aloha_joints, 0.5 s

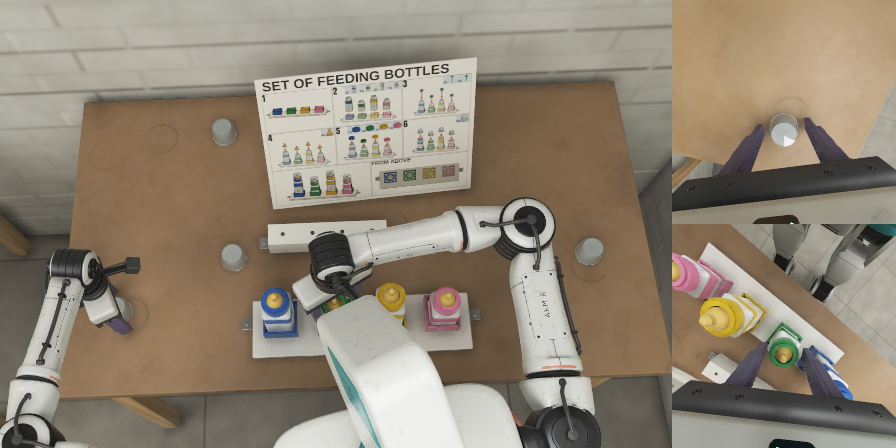R joints 94 11 -88 101 -85 92 -109, 379 18 118, 0 0 -100, -32 95 0, 66. L joints 85 62 -95 80 90 -81 -59, 497 433 18, -1 0 -100, -98 -22 1, 75. Torso joints 319. Base. Camera 0 83 1446, 37 -7 -93, -23 -97 -1
[1.487, 1.087, -1.662, 1.401, 1.563, -1.407, -1.032, 0.59, 1.642, 0.197, -1.539, 1.755, -1.491, 1.602, -1.907, 0.51, 0.319, 0.000, 0.000, 0.000]

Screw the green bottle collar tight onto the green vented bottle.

[1.487, 1.087, -1.662, 1.401, 1.563, -1.407, -1.032, 0.59, 1.634, 0.196, -1.530, 1.752, -1.497, 1.611, -2.204, 0.34, 0.319, 0.000, 0.000, 0.000]
